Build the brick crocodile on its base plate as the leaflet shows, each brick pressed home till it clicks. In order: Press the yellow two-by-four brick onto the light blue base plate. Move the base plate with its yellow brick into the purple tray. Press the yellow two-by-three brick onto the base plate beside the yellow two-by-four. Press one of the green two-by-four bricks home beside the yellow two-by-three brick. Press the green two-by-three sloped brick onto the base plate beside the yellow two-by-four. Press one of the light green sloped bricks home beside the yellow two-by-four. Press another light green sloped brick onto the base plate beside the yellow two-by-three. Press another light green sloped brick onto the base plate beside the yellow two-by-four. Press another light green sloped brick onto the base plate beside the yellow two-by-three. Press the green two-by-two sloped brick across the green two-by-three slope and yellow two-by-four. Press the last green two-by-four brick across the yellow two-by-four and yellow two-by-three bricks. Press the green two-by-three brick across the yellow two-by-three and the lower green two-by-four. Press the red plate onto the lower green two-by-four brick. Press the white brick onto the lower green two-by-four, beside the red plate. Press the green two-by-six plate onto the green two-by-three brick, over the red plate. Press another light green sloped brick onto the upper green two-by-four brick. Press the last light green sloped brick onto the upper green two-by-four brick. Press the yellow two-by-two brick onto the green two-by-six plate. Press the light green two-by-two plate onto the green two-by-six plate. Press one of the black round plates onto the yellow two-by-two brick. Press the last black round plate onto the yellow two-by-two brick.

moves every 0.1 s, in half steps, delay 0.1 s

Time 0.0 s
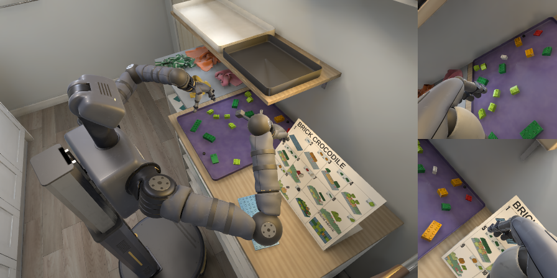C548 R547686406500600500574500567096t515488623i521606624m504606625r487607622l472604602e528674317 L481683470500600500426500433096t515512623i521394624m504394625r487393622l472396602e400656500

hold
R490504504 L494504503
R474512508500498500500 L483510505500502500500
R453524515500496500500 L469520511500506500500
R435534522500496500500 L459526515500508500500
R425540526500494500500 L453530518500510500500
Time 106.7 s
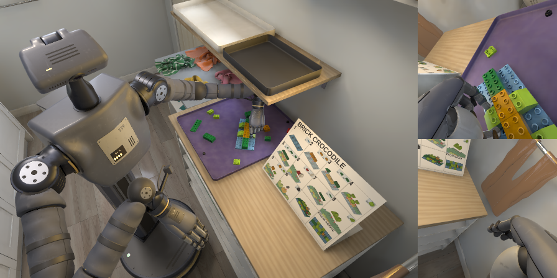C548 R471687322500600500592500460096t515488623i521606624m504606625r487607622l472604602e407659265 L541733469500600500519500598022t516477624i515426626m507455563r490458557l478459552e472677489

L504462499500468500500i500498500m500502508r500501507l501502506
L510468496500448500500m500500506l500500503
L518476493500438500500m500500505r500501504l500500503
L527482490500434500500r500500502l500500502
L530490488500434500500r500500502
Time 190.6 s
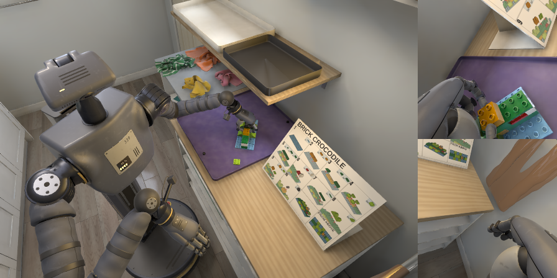C548 R471701322500600500592500460096t515488623i521606624m504606625r487607622l472604602e407673265 L532728464500600500403500523015t519475607i519433609m506455563r490457556l478459551e436705487

hold
L499504499
L501512499499500499500
L501520499
L501524499501500504500
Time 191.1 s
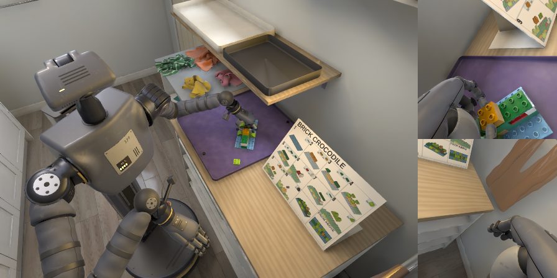C548 R471701322500600500592500460096t515488623i521606624m504606625r487607622l472604602e407673265 L532728464501600500403501523015t519475607i519433609m506455563r490457556l478459551e435706487

L501524499501500510500
L503524500500500506500
L501524501499500499500
hold
hold
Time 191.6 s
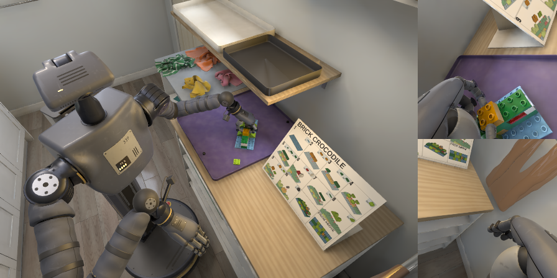C548 R470701322500600500592500460096t515488623i521606624m504606625r487607622l472604602e407673265 L532729464501600501403501523016t519475606i519433608m506455563r490457556l478459551e435706487

L501510501t500483494i501518492
L501500499t500494498i500507498
L503498500t500501500i501500500
Lt501503500i501498500
L499496501t500504501i501496500
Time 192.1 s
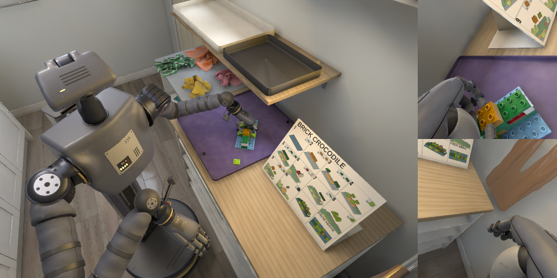C548 R471701322500600500592500460096t515488623i521606624m504606625r487607622l472604602e407673265 L532729464500600500403500523017t518475607i519432608m506455563r490457556l478459551e436705487

L499488499t500505501i500496500
L500470500t499504499i499493499m500501505r500502504l500500503
L504452496i498496499m500502507r500501504l500501503
L520446475t498501499m500501508r500502507l501502506
L539452448i498500500m500500506
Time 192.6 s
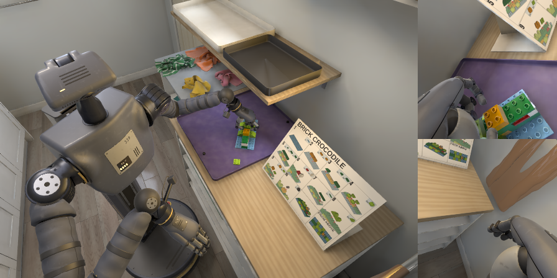C548 R471701322500600500592500460096t515488623i521606624m504606625r487607622l472604602e407673265 L532723464500600500403500523025t518481606i518425608m506456567r490459559l478459553e438704489

L553470426m500500505r500500504l500500503
L556488414r500500502l500500502
L540496407r500500502l500500502
L516498405
L474500416500498500500
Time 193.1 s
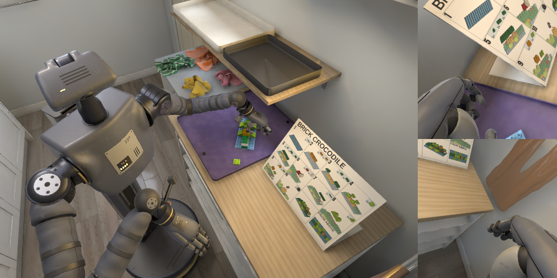C548 R471701322500600500592500460096t515488623i521606624m504606625r487607622l472604602e407673265 L545716442500600501403499523025t516481606i516425608m506457574r490459565l478461559e461701486

L434502436500494500500r500500501
L408512455499494499500
L403524472499494499500
L410544485499494501500
L427562491500494503500
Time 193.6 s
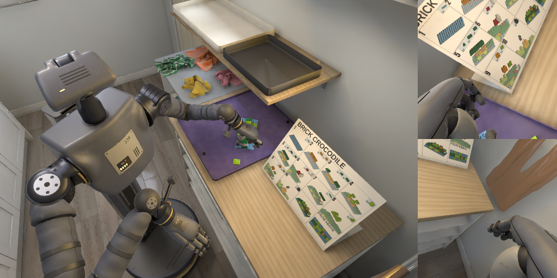C548 R471701322500600500592500460096t515488623i521606624m504606625r487607622l472604602e407673265 L528718429501600500402501519025t516481606i516425608m506457574r490459566l478461559e452706484

L456562495
L480550497500498500500
L494528500500498500500
L500510500
hold
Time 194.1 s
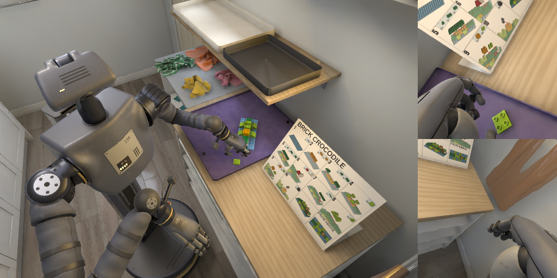C548 R471701322500600500592500460096t515488623i521606624m504606625r487607622l472604602e407673265 L517731427500600500401500515025t516481606i516425608m506457574r490459566l478461559e436709482

L500500500
L500502500
L500518500500498500500
L501538499500496500500
L500550500
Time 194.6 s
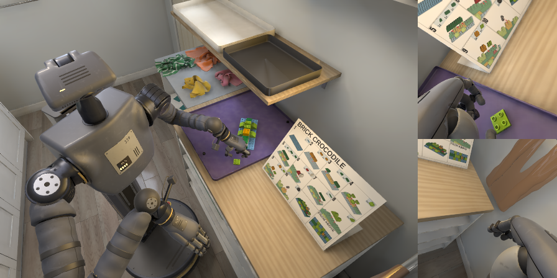C548 R471701322500600500592500460096t515488623i521606624m504606625r487607622l472604602e407673265 L517735427500600500401499514025t516481606i516425608m506457574r490459566l478461559e435710481

L500548500
L500536500
L500522500t500496500i500504500
L499510501i501505500
L500506500i501505500
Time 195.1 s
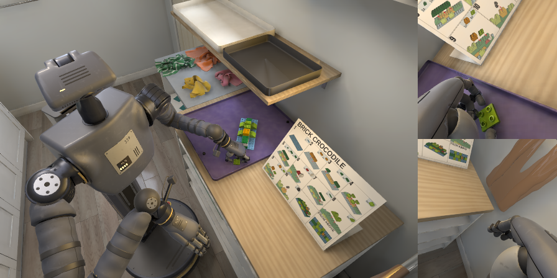C548 R471701322500600500592500460096t515488623i521606624m504606625r487607622l472604602e407673265 L517744427500600500401500514021t516479606i517428608m506457574r490459566l478461559e431711480

L500504500t501498500i501505500
Li500505500
Lt501497500
Lt500501500i500500501
Lt500493498i501506498m500500499r500500499l501500499
Lt501485494i503514493m500500497r500500497l501500497
L500498500t502478491i504519489
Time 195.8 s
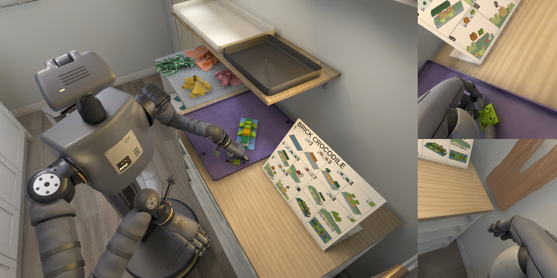C548 R471701322500600500592500460096t515488623i521606624m504606625r487607622l472604602e407673265 L517744427500600500401500514016t517476606i518433607m506457573r490459565l479461558e431711480

L500478500t502479492m500500497r500500497
L501450501t502478491i503521489m500500497r500500497l501500498
L504422507500504500500t502478490m500500497l501499498
L508410517500506500500t502477489m500500497r500500497l501499498
L522420543500508500500m500500497l500500498
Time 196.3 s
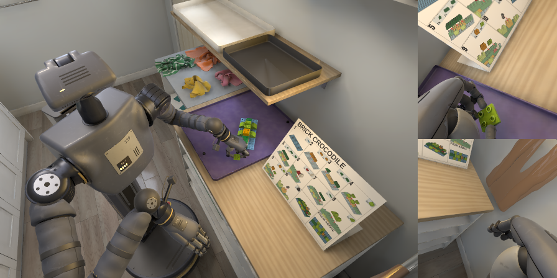C548 R471701322500600500592500460096t515488623i521606624m504606625r487607622l472604602e407673265 L518729429500600500401500516015t517476607i517434607m507457568r490459561l479460555e437709483

L533442568500508500500m500500497r500499497l500500498
L542472585500508500500
L542494588500508500500m500500497r500499498l500499498
L533510571500508500500
L522518545m500499498r500499498
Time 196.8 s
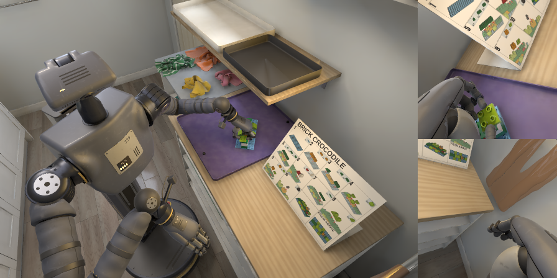C548 R471701322500600500592500460096t515488623i521606624m504606625r487607622l472604602e407673265 L528722449500600500403500524015t517475608i517434608m507457564r490459557l479459552e439701492

L510514521
hold
hold
Lm500499500r499499499l500499499
L500502500
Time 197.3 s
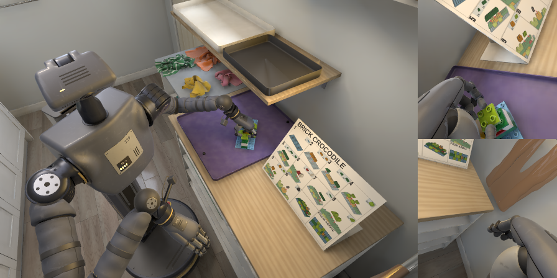C548 R471701322500600500592500460096t515488623i521606624m504606625r487607622l472604602e407673265 L529724452500600500403500524015t517475608i517434608m507456563r490458556l478459551e438701492

L501510501500504500500
L503520500500506500500
L501524499
L500522500
L500514500
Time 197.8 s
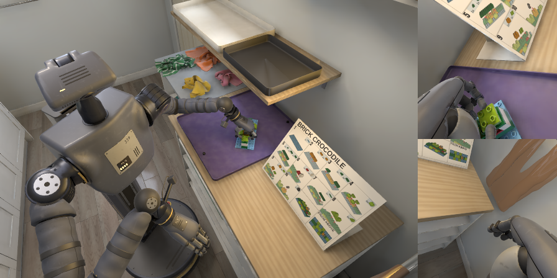C548 R471701322500600500592500460096t515488623i521606624m504606625r487607622l472604602e407673265 L529729452500600500404500526016t517475608i517434608m506455563r490457556l478458551e436702491

L500508500
L500504497
hold
L501502499
L504502504
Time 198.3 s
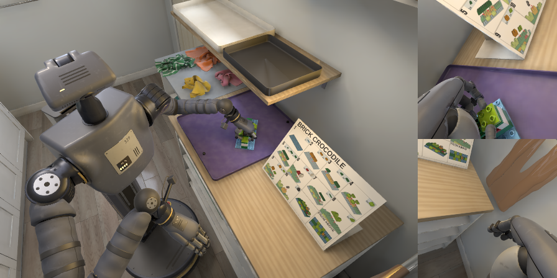C548 R471701322500600500592500460096t515488623i521606624m504606625r487607622l472604602e407673265 L529730451500600500404500526016t517475607i517433608m506455563r490457556l478458551e436702491

L500500506
L494500503
L496502499
L500504497501500501500
L501512499503500509500
